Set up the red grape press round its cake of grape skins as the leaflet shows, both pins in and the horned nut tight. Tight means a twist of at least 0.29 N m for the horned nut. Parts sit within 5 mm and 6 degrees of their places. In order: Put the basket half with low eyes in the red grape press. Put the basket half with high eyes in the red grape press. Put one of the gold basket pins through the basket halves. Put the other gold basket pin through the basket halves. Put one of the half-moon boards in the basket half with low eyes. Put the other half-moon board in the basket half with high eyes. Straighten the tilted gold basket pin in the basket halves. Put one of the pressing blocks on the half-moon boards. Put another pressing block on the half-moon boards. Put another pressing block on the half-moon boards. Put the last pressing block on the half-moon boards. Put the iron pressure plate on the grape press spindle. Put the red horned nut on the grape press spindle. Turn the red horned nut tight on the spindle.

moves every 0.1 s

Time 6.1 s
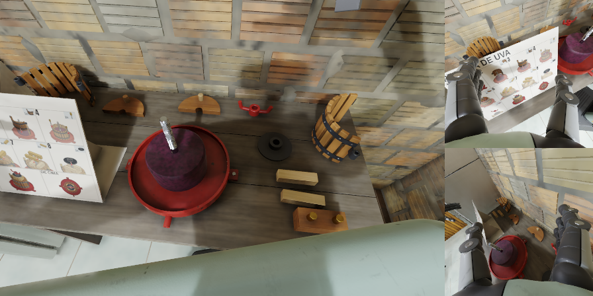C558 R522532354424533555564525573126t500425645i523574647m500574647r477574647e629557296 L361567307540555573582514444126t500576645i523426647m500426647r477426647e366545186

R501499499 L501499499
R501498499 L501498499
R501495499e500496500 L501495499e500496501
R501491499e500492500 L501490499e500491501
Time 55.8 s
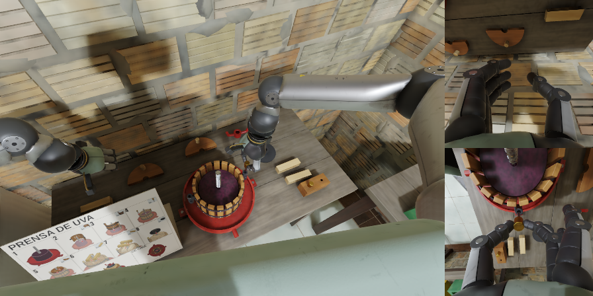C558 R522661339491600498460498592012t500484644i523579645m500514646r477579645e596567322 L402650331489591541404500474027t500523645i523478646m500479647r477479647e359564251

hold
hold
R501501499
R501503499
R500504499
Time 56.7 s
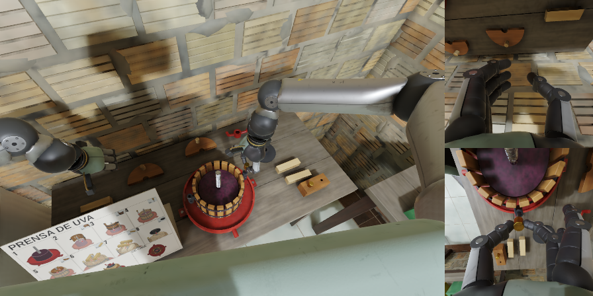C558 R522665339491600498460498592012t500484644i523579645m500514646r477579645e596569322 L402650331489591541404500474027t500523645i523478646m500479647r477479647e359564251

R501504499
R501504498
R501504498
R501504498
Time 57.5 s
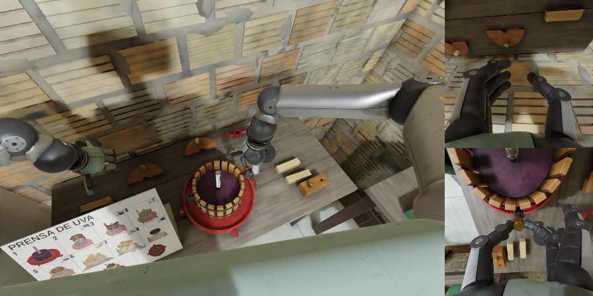C558 R522669339491600498460498592012t500484644i523579645m500514646r477579645e595571321 L402650331489591541404500474027t500523645i523478646m500479647r477479647e359564251

R501505499
R500505499
R500504499
R501504499
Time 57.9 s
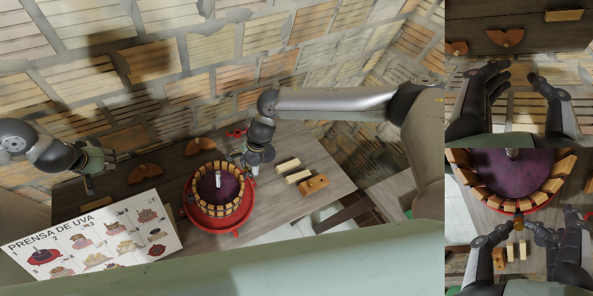C558 R522671339491600498460498592012t500484644i523579645m500514646r477579645e595573321 L402650331489591541404500474027t500523645i523478646m500479647r477479647e359564251

R501504499
R501505498
R501505498
R501504498
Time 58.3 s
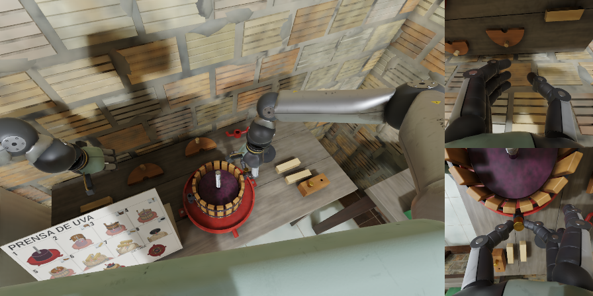C558 R522674339491600498460498592012t500484644i523579645m500514646r477579645e594574321 L402650331489591541404500474027t500523645i523478646m500479647r477479647e359564251

R500504498
R500503499
R501501499
hold
hold
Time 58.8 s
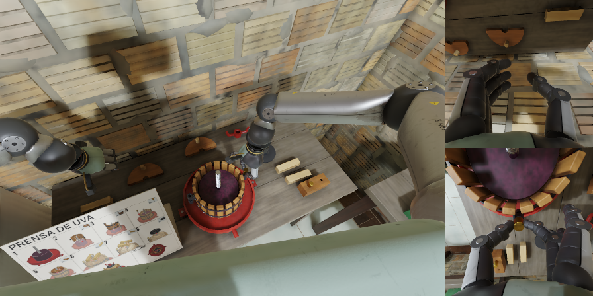C558 R522675339491600498460498591012t500484644i523579645m500514646r477579645e594575321 L402650331489591541404500474027t500523645i523478646m500479647r477479647e359564251

Rt500509497m500486495 L501497500499488499500
Rt500500501m500499500 L501495500498475499500
Rt500499500m500501500 L502494501499470500500e515500539
R501501499 L502495500500470501500e517491542
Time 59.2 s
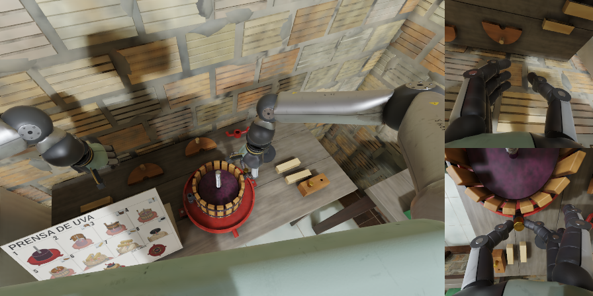C558 R522675339491600498460498591016t500483645i523579645m500516646r477579645e594575321 L402649331479592534416501446027t500523645i523478646m500479647r477479647e363565261

Rt500499499 L501499500501474502500e517487539
R501497499m500500499 L500504499501479502500e518490533
R501485499t500495500i500502499m500504500r500502499e500490503 L500504499501487501500e511495520
R502473500500501500500t500490500i500512493m500509500r500512493
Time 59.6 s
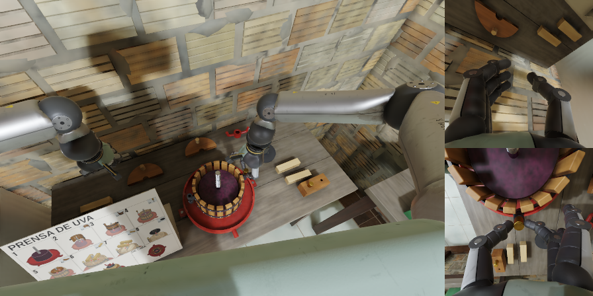C558 R522673339491600498460498592019t500481644i523580645m500517646r477579645e594573321 L401650331468591527436500423027t500523645i523478646m500479647r477479647e368561273

R512466503500505503500t500491500i500517490r500516490
R525465508501510506500t500495500i500517489r500516489 L501499498
R537470513500514508500i500511492m500502500r500512491
R545476517500517509500i500507494r500508494
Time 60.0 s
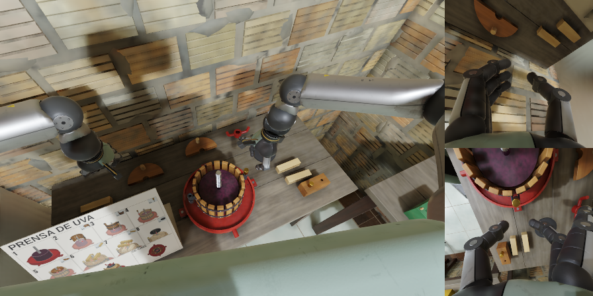C558 R532658343483599500473495596034t500473644i523598633m500525646r477597634e609566315 L402650331468591527436501423027t500523645i523478646m500479647r477479647e369561273

R548479519499518510500r500505496
R547481518498518511500i500503497r500503498e538488464
R547484518498518512500i500503497e533488464
R546488518498518511500i500504496r500501499
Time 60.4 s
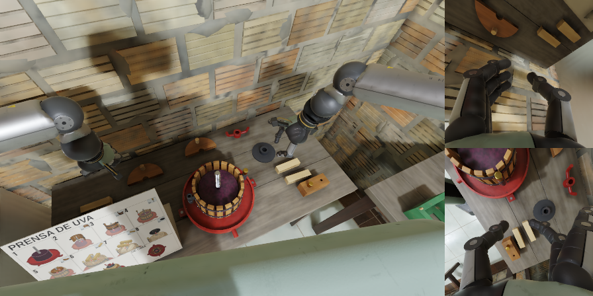C558 R552650352468595505501495600034t500473644i523600632m500525646r477603629e626561298 L401650331468591527436500423027t500523645i523478646m500479647r477479647e368561273

R539496514497516509500
R529502510497512507500i500503498
R515502506499506504500r500503498
Ri500503497
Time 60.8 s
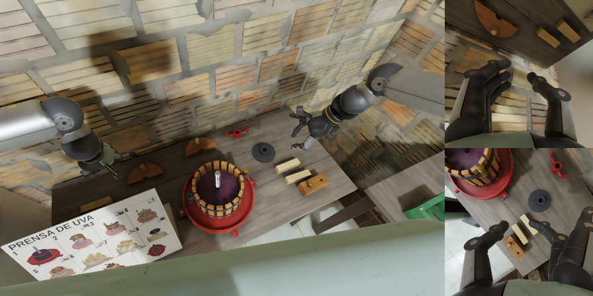C558 R565650357459591508519500598034t500473644i523601631m500525646r477601631e632560290 L401650331468591527436500423027t500523645i523478646m500479647r477479647e368561274

Ri500502499r500502498
R498499498500500500500
hold
hold
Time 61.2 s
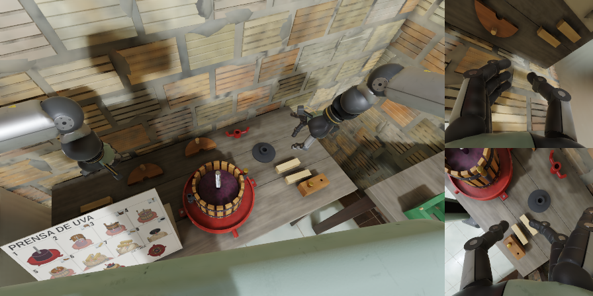C558 R565650357459591508520500598034t500473644i523602630m500525646r477603629e632560290 L401650331468591527436500423027t500523645i523478646m500479647r477479647e368561274

R499500498
R498500498 L500500498
hold
hold
L499499499
